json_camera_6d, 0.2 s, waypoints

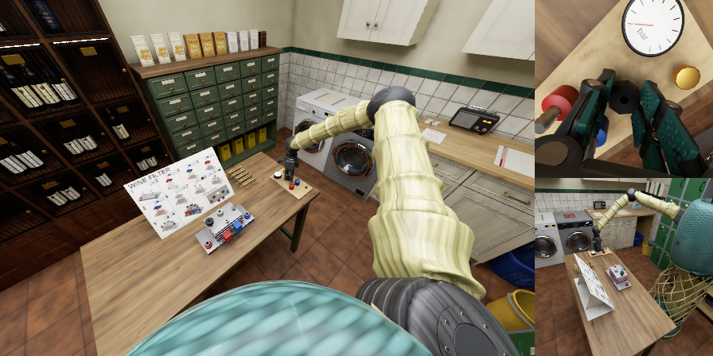R 135 -11 1104, 1 72 70, 27 -67 69, 31. Base. Camera 812, 0 -71 -70
{"arm": {"position": [0.135, -0.011, 1.104], "rotation": [-0.962, -0.188, 0.200, 0.274, -0.672, 0.688], "gripper": 0.031}, "base": [0.000, 0.000, 0.000]}

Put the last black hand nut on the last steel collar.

{"arm": {"position": [0.131, -0.024, 1.085], "rotation": [-0.975, -0.152, 0.164, 0.224, -0.680, 0.698], "gripper": 0.021}, "base": [0.000, 0.000, 0.000]}
